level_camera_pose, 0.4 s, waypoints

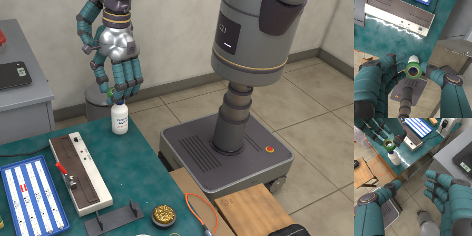R -223 659 1235, -9 82 -57, -98 1 18, 76, tips 0 -54 232, 37 51 234, 0 51 234, -37 51 234. L -154 710 988, -6 99 -11, -76 3 65, 46, tips 0 39 232, 37 -33 233, 0 -35 234, -37 -36 234. Camera 907, 6 63 77, 100 -9 0
R444665559491582443402501518076t500500500i500500500m500500500r500500500 L462677497494599489424503565046t500500500i500500500m500500500r500500500

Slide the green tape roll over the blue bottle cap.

R444665559490582443402501518077t500499500i500499500 L463678499496599489424504565030t500491498i500502500m500505499r500508498
